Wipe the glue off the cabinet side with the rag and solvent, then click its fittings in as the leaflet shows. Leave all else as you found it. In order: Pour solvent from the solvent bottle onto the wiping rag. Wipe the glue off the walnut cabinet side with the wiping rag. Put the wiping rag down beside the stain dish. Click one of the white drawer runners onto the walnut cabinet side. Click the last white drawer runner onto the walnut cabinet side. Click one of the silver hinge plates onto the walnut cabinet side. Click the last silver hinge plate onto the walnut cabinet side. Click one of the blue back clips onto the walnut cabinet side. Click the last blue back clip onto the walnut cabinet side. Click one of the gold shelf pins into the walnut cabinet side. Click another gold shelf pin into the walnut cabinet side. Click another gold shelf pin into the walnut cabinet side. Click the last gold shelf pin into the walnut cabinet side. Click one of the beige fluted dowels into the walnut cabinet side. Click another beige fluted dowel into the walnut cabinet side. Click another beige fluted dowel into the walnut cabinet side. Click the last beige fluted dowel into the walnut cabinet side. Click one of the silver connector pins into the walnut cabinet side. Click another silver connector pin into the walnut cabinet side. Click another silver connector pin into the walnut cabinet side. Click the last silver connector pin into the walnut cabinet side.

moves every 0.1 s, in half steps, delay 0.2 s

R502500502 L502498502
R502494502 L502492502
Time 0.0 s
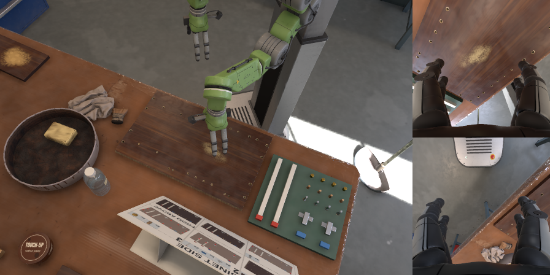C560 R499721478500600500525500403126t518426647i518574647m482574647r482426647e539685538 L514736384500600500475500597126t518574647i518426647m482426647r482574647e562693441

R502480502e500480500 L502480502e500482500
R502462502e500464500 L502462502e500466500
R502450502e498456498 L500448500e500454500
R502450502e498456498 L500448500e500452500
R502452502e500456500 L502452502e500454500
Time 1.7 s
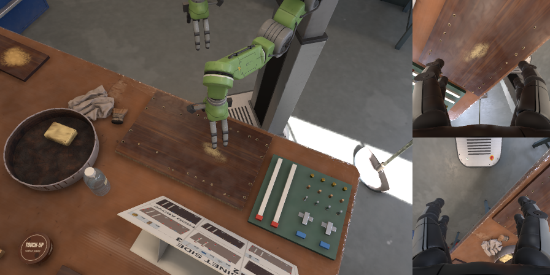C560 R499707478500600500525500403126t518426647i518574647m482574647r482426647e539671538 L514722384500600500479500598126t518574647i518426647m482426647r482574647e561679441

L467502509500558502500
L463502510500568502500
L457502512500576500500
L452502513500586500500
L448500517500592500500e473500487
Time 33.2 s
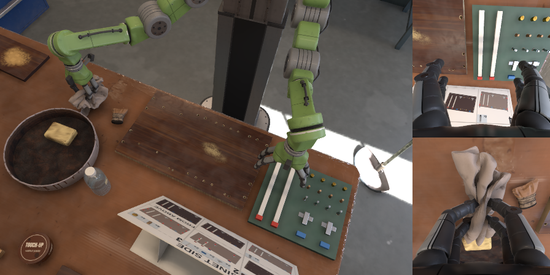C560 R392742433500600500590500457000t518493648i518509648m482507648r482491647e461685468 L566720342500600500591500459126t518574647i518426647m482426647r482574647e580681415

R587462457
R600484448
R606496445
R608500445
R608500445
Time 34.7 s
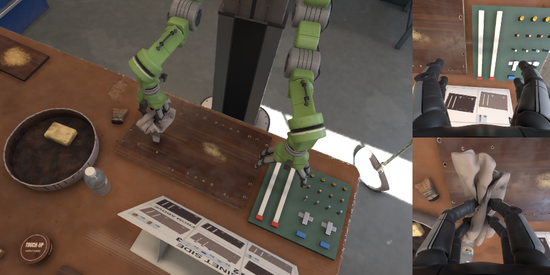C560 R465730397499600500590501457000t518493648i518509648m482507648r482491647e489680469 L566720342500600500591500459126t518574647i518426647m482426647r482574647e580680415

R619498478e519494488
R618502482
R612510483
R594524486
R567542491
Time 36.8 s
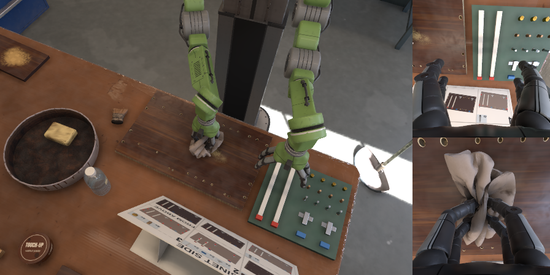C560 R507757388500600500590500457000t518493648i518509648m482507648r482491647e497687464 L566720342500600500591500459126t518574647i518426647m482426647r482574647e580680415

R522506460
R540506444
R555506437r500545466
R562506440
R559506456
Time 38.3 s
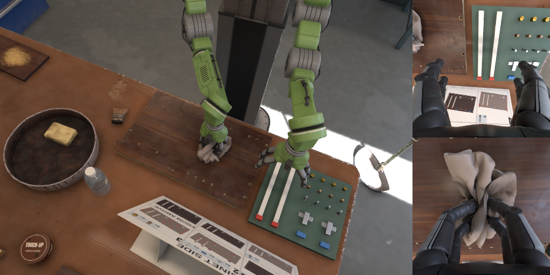C560 R513758385501600499590499457000t518493648i518509648m482508647r482491647e499686459 L566720342500600500591500459126t518574647i518426647m482426647r482574647e581680415

R491510487
R516510463
R538508446
R554508439
R564508440
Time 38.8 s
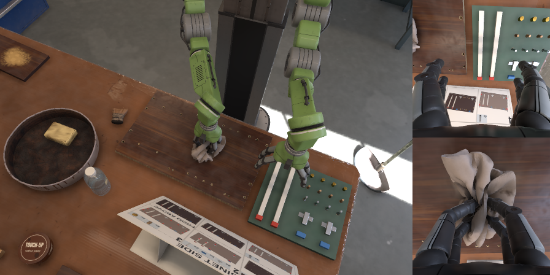C560 R510758382500600499590500457000t518493648i518509648m482507647r482491647e498686459 L566720343500600500591500459126t518574647i518426647m482426647r482574647e580680415

R559506456
R549506475
R528506501
R506506525
R481506546
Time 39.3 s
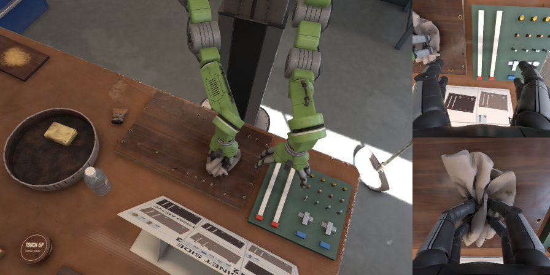C560 R523758370500600500590500457000t518493648i518509648m482507647r482491647e504682444 L566720342500600500591500459126t518574647i518426647m482426647r482574647e580680415

R459508564
R443508571
R435508570
R438508556
R448510537
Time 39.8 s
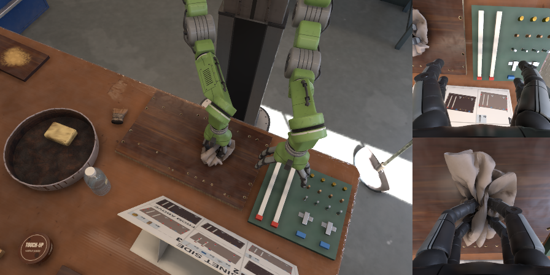C560 R516758382500600499590499457000t518493648i518509648m482508647r482491647e501685455 L566720342500600500591500459126t518574647i518426647m482426647r482574647e581680415

R466510519
hold
R493510507
hold
R498500502500500500500
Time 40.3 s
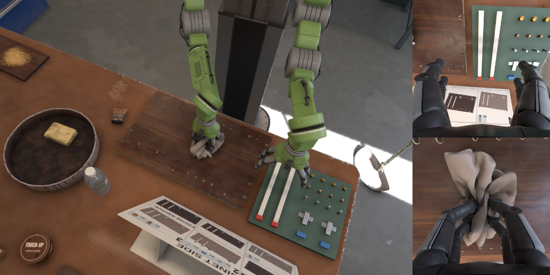C560 R508758387501600499590499457000t518493648i518509648m482508647r482491647e497686464 L566720342500600500591500459126t518574647i518426647m482426647r482574647e580680415

R498490504
R497478506502500500500
R497452506
R500422502
R496406504
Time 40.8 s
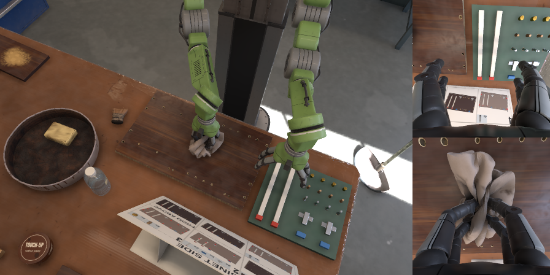C560 R507756388500600499590499457000t518493648i518509648m482507647r482491647e497686465 L566720342500600500591500459126t518574647i518426647m482426647r482574647e580680415

R487402505
R465420512
R436446520
R415472527
R406490531
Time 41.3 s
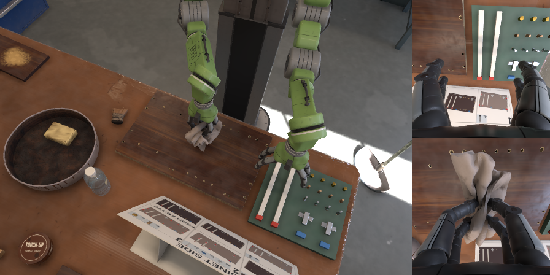C560 R503734389500600499590499457000t518493648i518509648m482507647r482491647e496679466 L566720342500600500591500459126t518574647i518426647m482426647r482574647e580680415

R411500529502500502500
R421502526
R440502520
R456500516
R475500509
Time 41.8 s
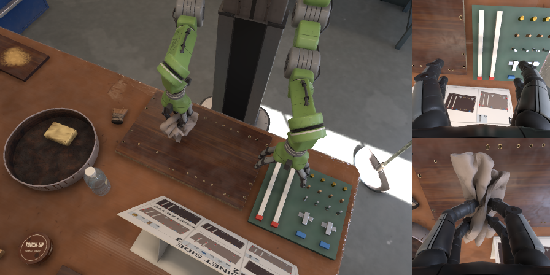C560 R481732396501600500590499457000t518493648i518509648m482507647r482491647e493678472 L566720342500600500591500459126t518574647i518426647m482426647r482574647e581680415

R489500505
hold
hold
hold
hold
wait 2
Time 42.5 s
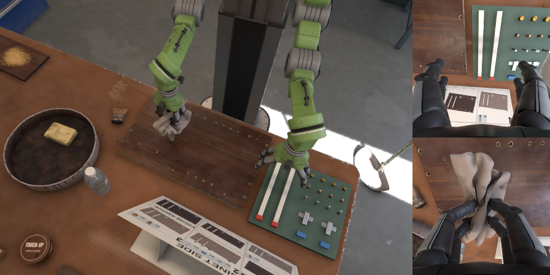C560 R477732397500600500590500457000t518493648i518509648m482507647r482491647e492679473 L566720342500600500591500459126t518574647i518426647m482426647r482574647e580680415

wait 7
R478496502
R449496503
R421494508
R400494514
R389494521
R388494531
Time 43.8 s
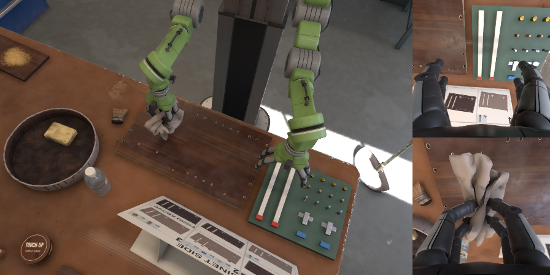C560 R468732398500600500590500457000t518493648i518509648m482507647r482491647e490679471 L566720342500600500591500459126t518574647i518426647m482426647r482574647e580680415

R391496539e473510491 Le500498498
R393494545
R396496552
R400496556
R400498558
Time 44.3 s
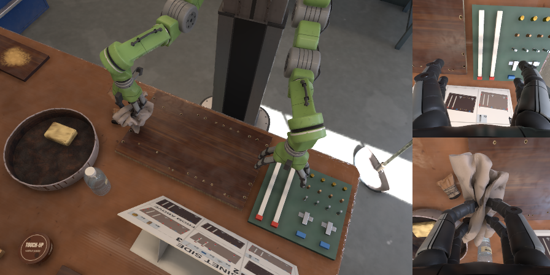C560 R439731406501600500590499457000t518493648i518509648m482507647r482491647e483680468 L566720342500600500591500459126t518574647i518426647m482426647r482574647e581680415

R400498558
R400498558
R400498558
R400498558
R404502556
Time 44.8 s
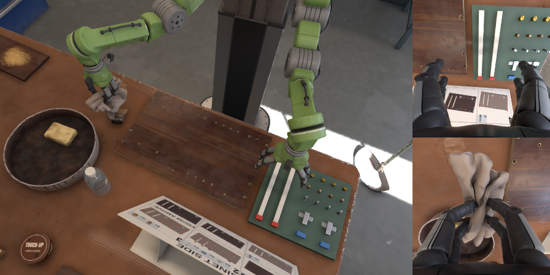C560 R413730421501600500590499457000t518493648i518509648m482507647r482491647e473680468 L566720342500600500591500459126t518574647i518426647m482426647r482574647e581680415

R419518546
R440538534
R466554521
R485562513
R497566506
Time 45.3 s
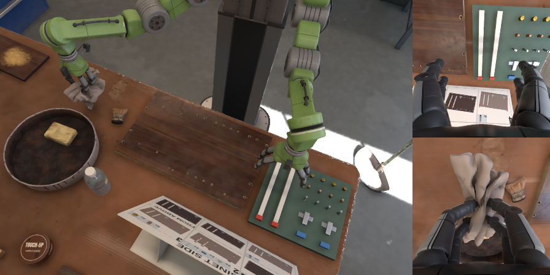C560 R391734433501600500590499457000t518493648i518509648m482507647r482491647e460679467 L566720342500600500591500459126t518574647i518426647m482426647r482574647e581680415

R502568502
R502568500
R502568500
R502556500
R504542500
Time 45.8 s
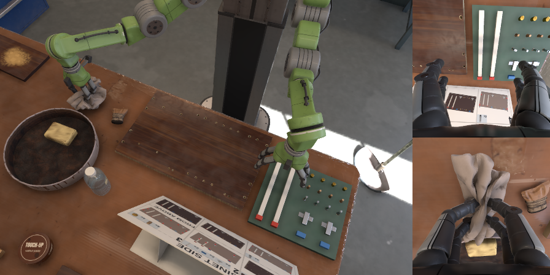C560 R389751435501600500590499457000t518493648i518509648m482507647r482491647e458685467 L566720342500600500591500459126t518574647i518426647m482426647r482574647e581680415

R504522498
R504508500
hold
hold
hold
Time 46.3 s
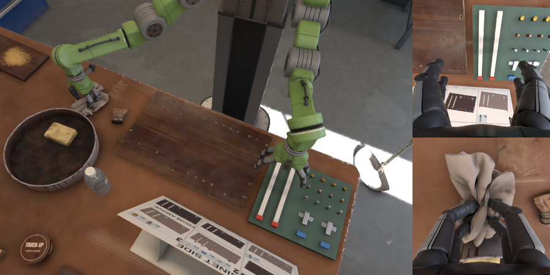C560 R388761435500600500590500457000t518493648i518509648m482507647r482491647e458687467 L566720342500600500591500459126t518574647i518426647m482426647r482574647e581680415

hold
hold
R504498500
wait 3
Rt500529481i500459471m500461471r500539472 Lt500494500i500506500m500506500r500494500
Rt500504494i500486490m500487490r500513490 Lt500489500i500511500m500511500r500489500
Rt500474499i500521499m500523499r500479499 Lt500489500i500512500m500512500r500488500
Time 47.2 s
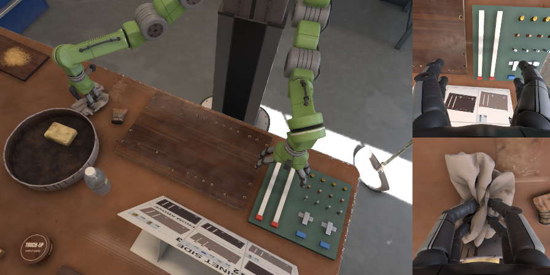C560 R389761435500600500590500457000t518493648i518509648m482507647r482491647e458687467 L566720342500600500591500459126t518574647i518426647m482426647r482574647e581680415

Rt500464500i500535500m500536500r500466500 Lt500491500i500511500m500511500r500489500
Rt500463500i500541501m500541500r500461500 Lt500493500i500511500m500511500r500489500
Rt500482500i500524500m500524500r500477500 Lt500495500i500511500m500511500r500489500
Rt500495499i500508499m500508499r500492499 Lt500495500i500511500m500511500r500489500
Rt500501500r500501500 Lt500494500i500511500m500511500r500489500
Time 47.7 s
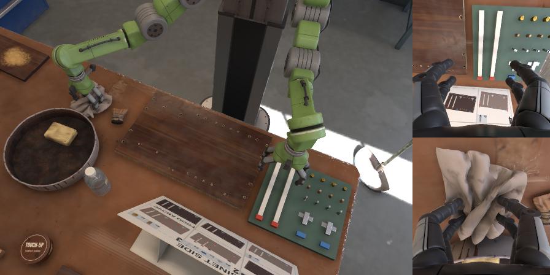C560 R389761435500600500590500457068t518457647i518541647m482542647r482458647e458687467 L566720342500600500591500459098t518558647i518444647m482444647r482556647e581680415

Ri500498500m500498500 Lt500492500i500511500m500511500r500489500
Rt500506500i500491500m500491500r500509500 Lt500491500i500511500m500511500r500489500
Rt500509500i500487499m500487499r500513499 Lt500491500i500512500m500512500r500488500
Rt500507500i500491500m500490500r500510500 Lt500491500i500512500m500512500r500488500
Rt500505500i500494500m500494500r500506500 Lt500492500i500512500m500512500r500488500
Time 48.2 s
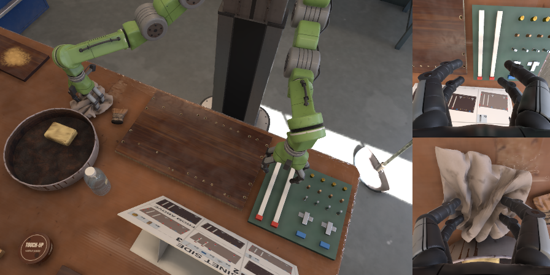C560 R389761435500600500590500457066t518459646i518540647m482541646r482460646e458687467 L566720342500600500591500459070t518547647i518461647m482461647r482539647e581680415

Rt500504500i500496500m500496500r500503500 Lt500490500i500512500m500512500r500488500
Rm500498500 Lt500488500i500506500m500506500r500494500
Rt500503500r500502500 Lt500488500i500505500m500505500r500495500
Rm500499500 Lt500491500i500502500m500502500r500498500
Lt500492498i500515496m500515496r500485496
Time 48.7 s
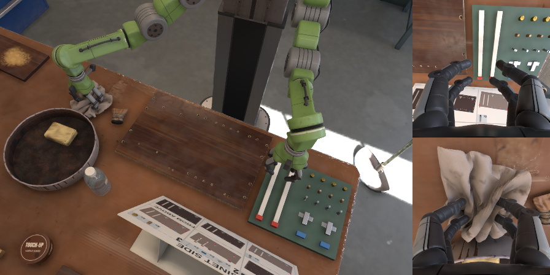C560 R389761435500600500590500457049t518466646i518531646m482532646r482468646e458687467 L566720342500600500591500459042t518534647i518476647m482476647r482524647e581680415

Rt500501500 Lt500497500i500501500m500501500r500499500
Lt500494498i500506498m500506498r500494498
R502490502 Lt500499500i500494501m500494501r500506501
R502472502500500502500 Li500496501m500496501r500504501
R501446508500502502500 Lt500501501
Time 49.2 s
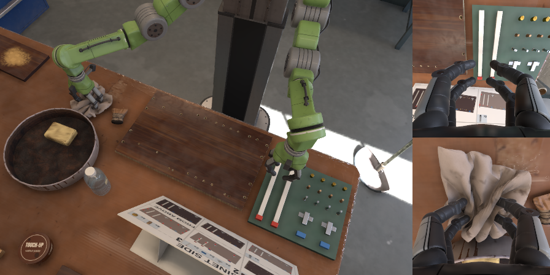C560 R389761435500600500590500457046t518468646i518530646m482531646r482469646e458687467 L566720342500600500591500459022t518521646i518483645m482483645r482517645e581680415

R502422520498506504500t500495500i500507500m500506500r500494500
R502410538492514503500t500489500i500512500m500511500r500488500
R502414559487522505500t500488500i500513500m500512500r500487500
R501424572487528507500e530498537
R500434582487530509500t500497500e534502538
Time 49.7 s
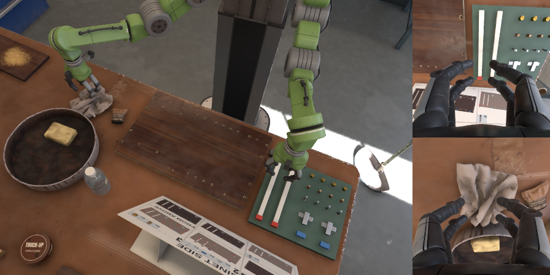C560 R389744440496600496587501451061t518461646i518538646m482538646r482462646e462685470 L566720342500600500591500459027t518522646i518479647m482479647r482521647e581680415

R501440587487532511500e535502536
R501440589487532511500
R503438587487532511500
R503436587489530511500
R506438583491530511500
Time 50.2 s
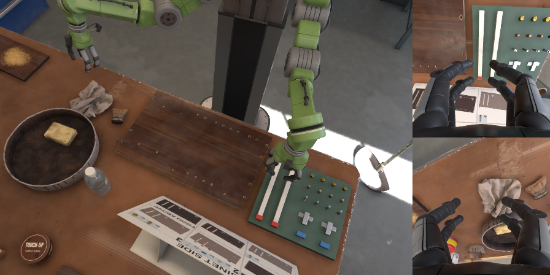C560 R389729459486598487572502431072t518456646i518544646m482544646r482456646e471685480 L566720342500600500591500459027t518522646i518479647m482479647r482521647e581680415

R504444575491526511500
R504454559493522509500
R501468544495516508500
R501482526498510504500
R501492512
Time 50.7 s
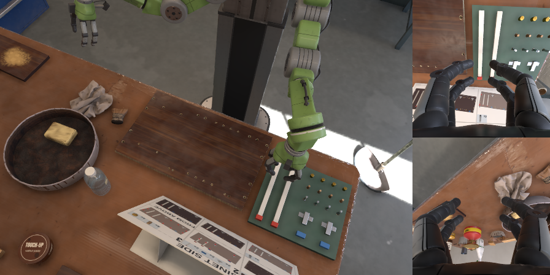C560 R389714478472595483553501415072t518456646i518544646m482544646r482456646e478683485 L566720342500600500591500459027t518522646i518479647m482479647r482521647e580680415

hold
hold
hold
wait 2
L504498504
hold
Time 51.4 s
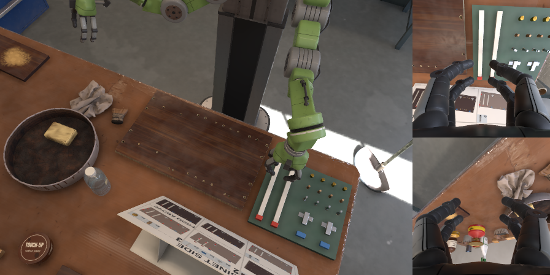C560 R389712481470594484550501413072t518456646i518544646m482544646r482456646e479682485 L566720342500600500591500459027t518522646i518479647m482479647r482521647e580680415

hold
hold
R502502502 L502502500
R502512502e500518500 L502512500e500516498
R502528502e500532500 L502526502e500532498
R502542502e500546500 L502542502e500546498
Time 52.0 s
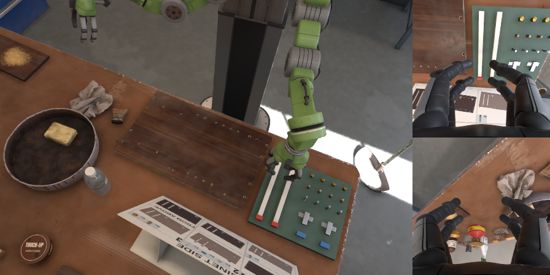C560 R389712481470594484550501413072t518456646i518544646m482544646r482456646e479682485 L566720343500600500591500459027t518522646i518479647m482479647r482521647e581680415

R502550502e502550500 L500550500e500550500
R502560502e504556498 L500560500e500556500
R502556500e504554498 L502556502e500554502
R502550500e502550500 L502552502e500550502
R502542502e500546500 L502544502e500546500
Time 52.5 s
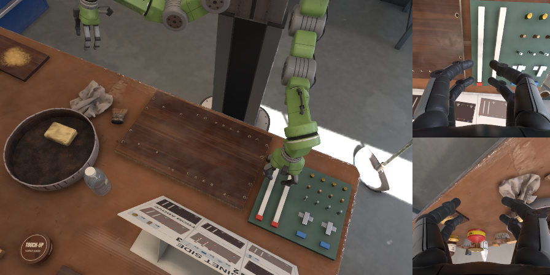C560 R389724481470594484550501413072t518456646i518544646m482544646r482456646e479693485 L566732342500600500591500459027t518522646i518479647m482479647r482521647e581691415

R502542502e500546500 L502542502e500546500
R502544502e500546500 L502542502e500546500
R500544500e500546500 L502546502e500546500
R502540500e500544500 L502542502e500544498
R502530502e498540500 L502532500e500538498
